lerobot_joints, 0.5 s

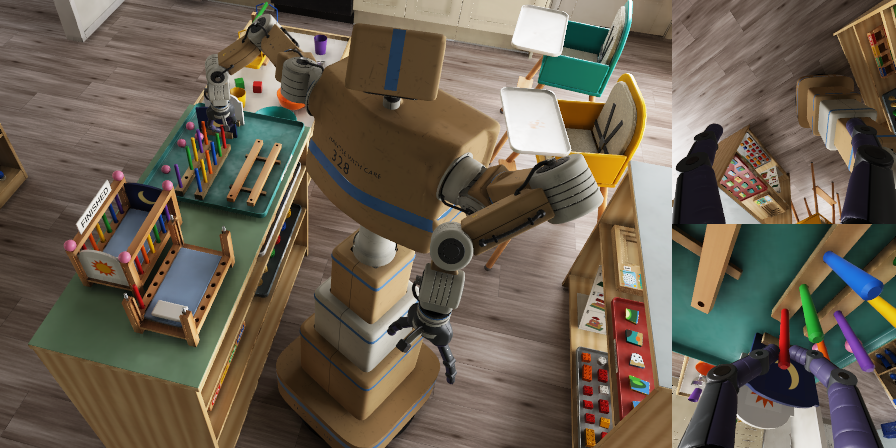R joints 100 120 -136 83 -50 -21 82, -23 -728 116, -16 -30 -94, 88 -47 0, 8, tips 0 -12 146, 0 12 147. L joints -20 145 18 119 -51 37 -118, 324 372 414, 0 0 -100, 0 -100 0, 126, tips 0 75 146, 0 -74 147. Torso joints 658. Base. Camera 861 604 1439, -49 -43 -76, -69 72 4
{"right_j1.pos": 100.3, "right_j2.pos": 120.0, "right_j3.pos": -135.6, "right_j4.pos": 82.7, "right_j5.pos": -50.5, "right_j6.pos": -20.5, "right_j7.pos": 82.0, "right_grip.pos": 6, "right_thumb_x.pos": 0.0, "right_thumb_y.pos": -12.0, "right_thumb_z.pos": 146.3, "right_index_x.pos": 0.0, "right_index_y.pos": 12.1, "right_index_z.pos": 146.7, "left_j1.pos": -19.6, "left_j2.pos": 144.6, "left_j3.pos": 17.8, "left_j4.pos": 119.2, "left_j5.pos": -50.7, "left_j6.pos": 36.5, "left_j7.pos": -118.5, "left_grip.pos": 100, "left_thumb_x.pos": 0.0, "left_thumb_y.pos": 74.5, "left_thumb_z.pos": 146.0, "left_index_x.pos": 0.0, "left_index_y.pos": -74.1, "left_index_z.pos": 146.5, "t1.pos": 657.7, "forward.pos": 0.0, "left.pos": 0.0, "turn_left.pos": 0.0}

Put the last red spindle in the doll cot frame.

{"right_j1.pos": 94.4, "right_j2.pos": 122.0, "right_j3.pos": -125.7, "right_j4.pos": 87.3, "right_j5.pos": -55.7, "right_j6.pos": -20.7, "right_j7.pos": 83.2, "right_grip.pos": 0, "right_thumb_x.pos": 0.0, "right_thumb_y.pos": -2.9, "right_thumb_z.pos": 142.1, "right_index_x.pos": 0.0, "right_index_y.pos": -0.2, "right_index_z.pos": 141.4, "left_j1.pos": -19.5, "left_j2.pos": 144.5, "left_j3.pos": 17.7, "left_j4.pos": 119.3, "left_j5.pos": -50.8, "left_j6.pos": 36.5, "left_j7.pos": -118.6, "left_grip.pos": 100, "left_thumb_x.pos": 0.0, "left_thumb_y.pos": 74.5, "left_thumb_z.pos": 146.0, "left_index_x.pos": 0.0, "left_index_y.pos": -74.1, "left_index_z.pos": 146.5, "t1.pos": 657.8, "forward.pos": 0.1, "left.pos": 0.1, "turn_left.pos": 0.0}
